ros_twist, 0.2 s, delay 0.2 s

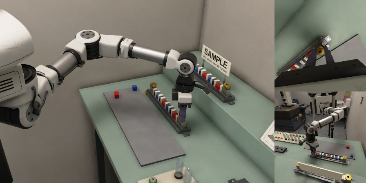R 783 -169 63, 1 -1 -100, -73 -69 0, 27. Base. Camera 5 -752 751, 58 63 -52, 74 -67 1

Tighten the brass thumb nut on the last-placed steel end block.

twist: {linear: {x: -0.003, y: -0.003, z: 0.004}, angular: {x: 0.02, y: -0.01, z: -2.17}}
gripper: {position: 0.015}
cmd_vel: {linear: {x: 0.000, y: 0.000}, angular: {z: 0.00}}
